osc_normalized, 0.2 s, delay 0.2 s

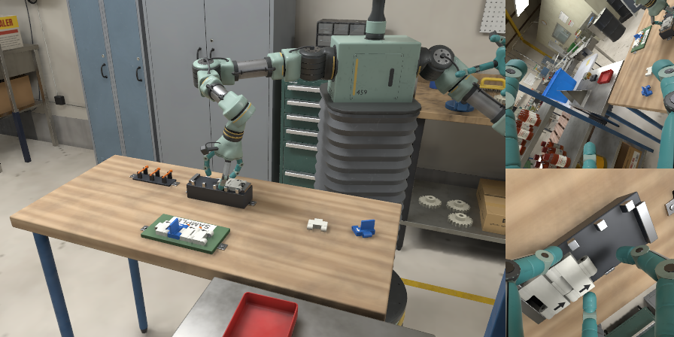R 351 -516 973, -10 -27 -96, -98 -13 14, 69, tips 0 -43 146, 36 21 146, -37 21 146. L 377 219 1321, 49 -86 -12, -83 -42 -37, 142, tips 0 82 147, 71 -41 147, -71 -41 147. Base. Camera 1535 -383 1571, -90 -2 -43, -2 100 -1

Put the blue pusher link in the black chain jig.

[0.033, 0.062, 0.074, 0.001, -0.011, 0.097, -0.09, 0.000, 0.000, 0.000, 0.000, 0.000, 0.000, 0.000, 0.000, 0.000, 0.000, 0.000, 0.000, 0.000, 0.000, 0.000, -1.00, 0.000, 0.000, 0.000, 0.000, 0.000, 0.000, 0.000, 0.000, 0.000, 0.000, 0.000, 0.000]
